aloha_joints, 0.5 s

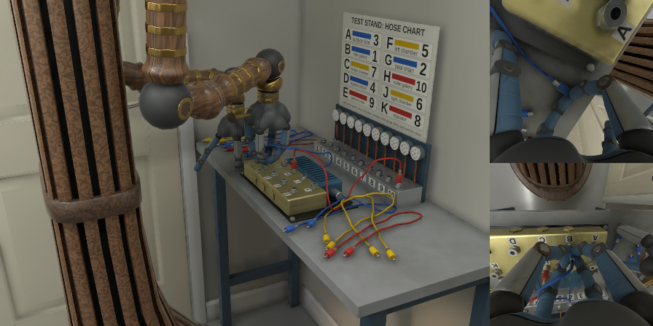R joints 7 -10 -41 104 -1 -92 -11, 386 56 933, 1 12 -99, 71 70 9, 8, tips 0 -14 178, 14 0 178, 0 13 179, -14 1 179. L joints 6 -19 -2 102 6 -85 65, 365 224 842, -3 -12 -99, -33 -94 13, 0, tips 0 9 160, 134 0 168, 0 -9 160, -132 0 169. Torso joints 678. Camera -202 -1204 1485, 35 86 -38, 92 -39 -3
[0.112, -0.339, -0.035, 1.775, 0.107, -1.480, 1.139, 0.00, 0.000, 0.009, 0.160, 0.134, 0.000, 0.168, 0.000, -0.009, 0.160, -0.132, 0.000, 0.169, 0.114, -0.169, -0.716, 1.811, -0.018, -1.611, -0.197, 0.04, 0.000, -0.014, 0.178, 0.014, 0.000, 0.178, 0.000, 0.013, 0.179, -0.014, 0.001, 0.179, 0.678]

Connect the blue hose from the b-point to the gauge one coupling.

[0.112, -0.344, -0.034, 1.806, 0.102, -1.513, 1.143, 0.00, 0.000, -0.005, 0.148, 0.130, 0.000, 0.170, 0.000, 0.015, 0.138, -0.120, 0.000, 0.175, 0.113, -0.171, -0.715, 1.819, -0.019, -1.617, -0.195, 0.00, 0.000, 0.016, 0.157, -0.025, 0.000, 0.146, 0.000, -0.030, 0.144, 0.028, 0.000, 0.145, 0.677]
